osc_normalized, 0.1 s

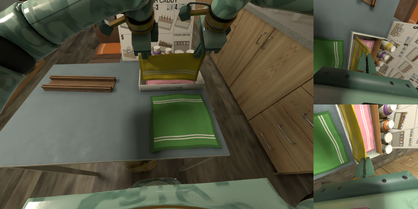R 547 -181 188, 41 0 -91, 91 -1 41, 4. L 549 13 189, 41 0 -91, 91 -1 41, 4. Base. Head -4 55. Camera 172 -5 411, 57 -4 -82, -7 -100 0

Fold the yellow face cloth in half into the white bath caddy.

[0.059, -0.012, 0.001, -0.001, -0.016, 0.001, 0.96, 0.059, -0.013, 0.001, -0.006, -0.012, 0.001, 0.97, 0.000, 0.000, 0.000, 0.000, 0.000]
